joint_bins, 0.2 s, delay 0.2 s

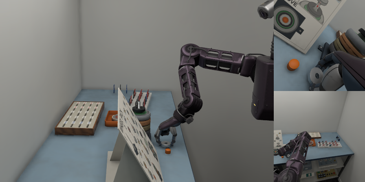R joints 101 13 -128 117 44 -69 122, 455 12 916, 1 0 -100, 100 0 1, 34, tips 12 15 104, 20 62 105, 6 63 105, -8 34 52, -17 33 47. Torso joints 700. Base. Camera 385 1322 1492, 14 -95 -26, -99 -15 2

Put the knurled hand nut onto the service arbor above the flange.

141 130 131 134 140 129 125 61 128 129 127 128 128 128 128 128 128 128 128 127 128 128 128 127 128 128 128
